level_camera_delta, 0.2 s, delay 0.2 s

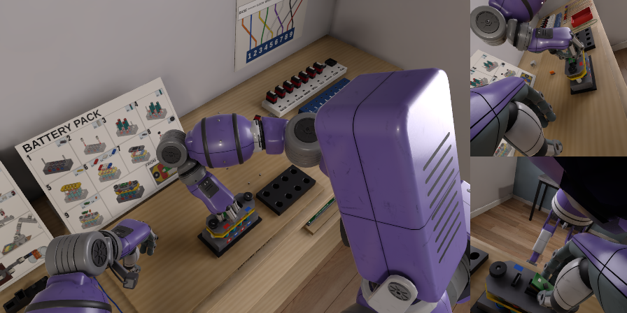R -3 761 520, 17 97 16, 70 -1 -72, 13, tips 15 34 124, 24 63 125, 7 62 125, -10 40 62. L -178 706 357, 0 100 0, -31 0 -95, 27, tips 15 -26 125, 24 -68 125, 7 -68 126, -10 -41 66. Base. Camera 889, 2 73 68, 100 -3 0

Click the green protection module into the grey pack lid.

R500495500497500503487t501515495i499493498m499491497r500501496 L500500500t500500500i500499501m500500499r500499500
